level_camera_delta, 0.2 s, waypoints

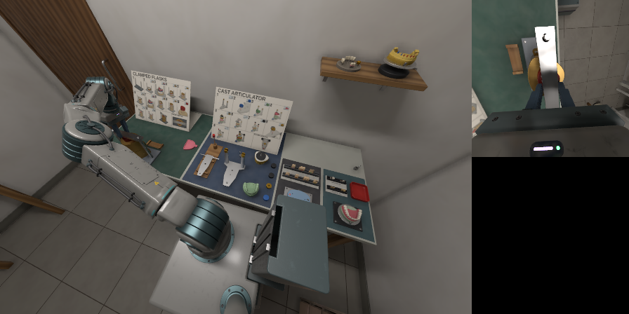R -562 559 564, -7 98 -19, -31 -20 -93, 31. Base. Head -74 54. Camera 733, 0 80 59, 100 0 0

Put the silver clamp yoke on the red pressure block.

R500503500500500499490 B500500500
